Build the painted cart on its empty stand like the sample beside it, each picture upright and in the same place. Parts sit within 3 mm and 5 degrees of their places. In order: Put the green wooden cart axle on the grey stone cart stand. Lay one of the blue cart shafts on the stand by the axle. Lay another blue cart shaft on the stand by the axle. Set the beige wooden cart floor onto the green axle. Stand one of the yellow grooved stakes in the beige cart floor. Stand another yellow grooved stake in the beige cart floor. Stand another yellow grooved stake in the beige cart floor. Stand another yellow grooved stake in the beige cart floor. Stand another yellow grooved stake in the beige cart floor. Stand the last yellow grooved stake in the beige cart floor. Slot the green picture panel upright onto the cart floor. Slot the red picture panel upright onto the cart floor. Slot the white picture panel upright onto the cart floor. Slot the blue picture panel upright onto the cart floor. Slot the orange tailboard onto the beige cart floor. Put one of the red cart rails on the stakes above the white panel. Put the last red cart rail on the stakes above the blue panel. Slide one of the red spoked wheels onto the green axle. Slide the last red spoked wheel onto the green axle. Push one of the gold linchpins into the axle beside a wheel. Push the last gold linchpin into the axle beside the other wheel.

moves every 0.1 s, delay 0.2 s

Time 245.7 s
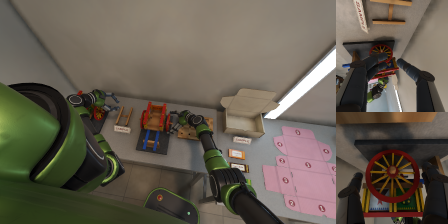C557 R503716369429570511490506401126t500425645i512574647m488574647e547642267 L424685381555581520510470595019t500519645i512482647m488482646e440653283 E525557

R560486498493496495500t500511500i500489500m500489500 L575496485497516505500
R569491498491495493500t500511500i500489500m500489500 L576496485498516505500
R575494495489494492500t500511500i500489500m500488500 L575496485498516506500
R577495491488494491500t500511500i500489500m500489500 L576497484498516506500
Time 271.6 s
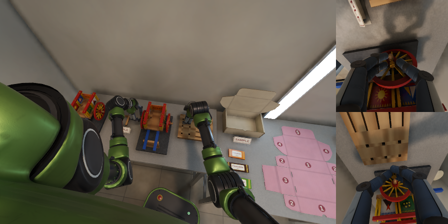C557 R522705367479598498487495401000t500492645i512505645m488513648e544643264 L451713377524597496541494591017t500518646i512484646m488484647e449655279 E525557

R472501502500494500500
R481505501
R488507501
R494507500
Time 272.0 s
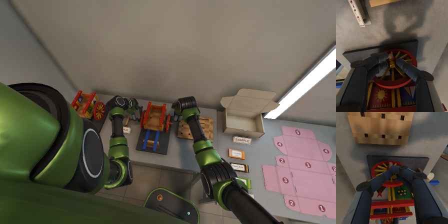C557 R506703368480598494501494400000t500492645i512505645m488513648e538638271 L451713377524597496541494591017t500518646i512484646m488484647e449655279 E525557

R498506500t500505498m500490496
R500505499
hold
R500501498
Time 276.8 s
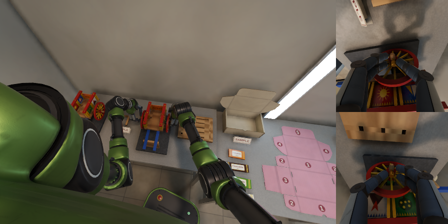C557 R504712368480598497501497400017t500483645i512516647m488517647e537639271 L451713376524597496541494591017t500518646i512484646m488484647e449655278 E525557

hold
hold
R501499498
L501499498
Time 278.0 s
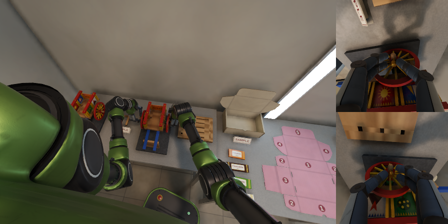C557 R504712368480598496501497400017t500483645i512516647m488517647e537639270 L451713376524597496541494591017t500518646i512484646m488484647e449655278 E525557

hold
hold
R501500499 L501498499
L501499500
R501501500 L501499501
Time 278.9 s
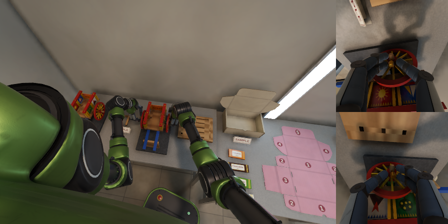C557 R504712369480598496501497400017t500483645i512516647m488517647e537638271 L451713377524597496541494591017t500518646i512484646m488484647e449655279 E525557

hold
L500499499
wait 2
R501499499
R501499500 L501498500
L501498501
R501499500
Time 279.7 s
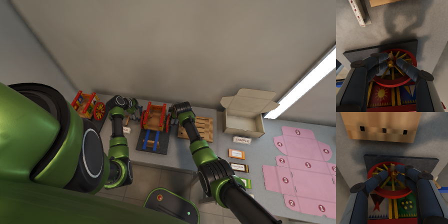C557 R504712369480598496501497400017t500483645i512516647m488517647e537638272 L451713377524597496541494591017t500518646i512484646m488484647e449655279 E525557

hold
hold
R500499497 L500499498
R500499496 L500499496
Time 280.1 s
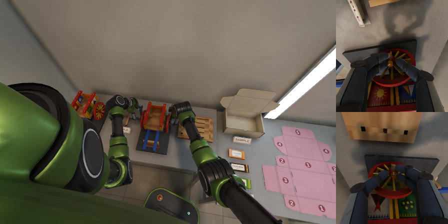C557 R504712369480598496501497400017t500483645i512516647m488517647e537637272 L452712378524597496541494591017t500518646i512484646m488483647e449654279 E525557

R500499496
hold
hold
hold
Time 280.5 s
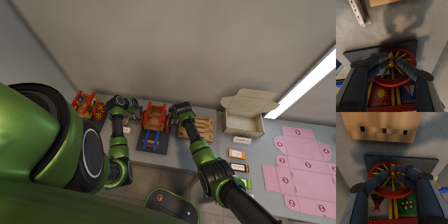C557 R504712369480598497501497400017t500483645i512516647m488517647e537638271 L451712377524597496541494591017t500518646i512484646m488483647e449655279 E525557

R503495498t500498500i500502500m500501500 L498495499t500501500i500498500m500498500
R506490498t500495500i500504500m500504500 L494490500t500504500i500496500m500496500
R512481497t500489500i500511500m500511500 L488481501t500511500i500489500m500489500
R518473497 L483474501
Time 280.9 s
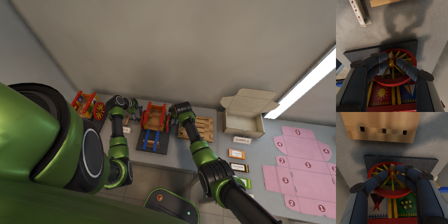C557 R504712369480598496501497400019t500482645i512517647m488517647e537638271 L451712377524597496541494591019t500519646i512483646m488483647e449655279 E525557

R522468496 L479467502
R523465496 L477465502
R524464496 L477464503
R522466495 L479466502
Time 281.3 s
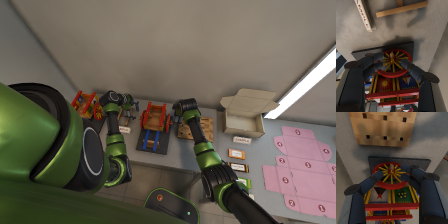C557 R510702368480598497501497400038t500472645i512527647m488527647e540641268 L445703378524597496541494591039t500529646i512473646m488473647e448654281 E525557

R518473496 L483473501
R512482496 L489481500
R507490497 L494489500
hold
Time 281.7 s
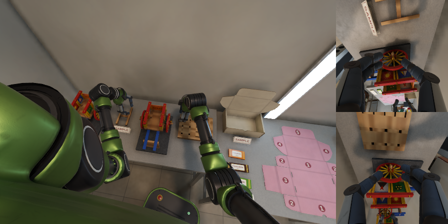C557 R517692367480598497501497400039t500471645i512528647m488528647e543642266 L438692379524597496541494591040t500529646i512472646m488472647e445653285 E525557

hold
hold
R500499499
hold
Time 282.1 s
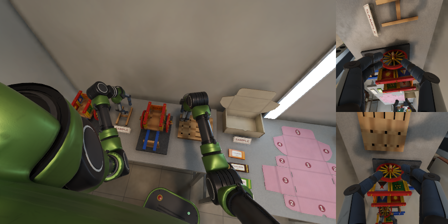C557 R519690367480598497501497400039t500471645i512528647m488528647e544643266 L436690380524597496541494591040t500529646i512472646m488472647e445653286 E525557

L501499498
R500499499
hold
hold
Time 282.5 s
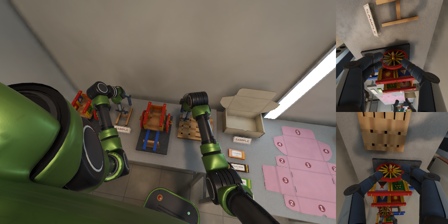C557 R518690367480598496501497400039t500471645i512528647m488528647e544642266 L437690380524597496541494591040t500529646i512472646m488472647e445653286 E525557

hold
hold
hold
hold
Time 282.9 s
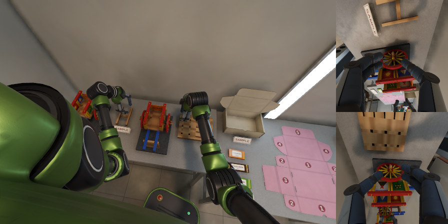C557 R518690367480598496501497400039t500471645i512528647m488528647e544642266 L437690380524597496541494591040t500529646i512472646m488472647e445653286 E525557

done
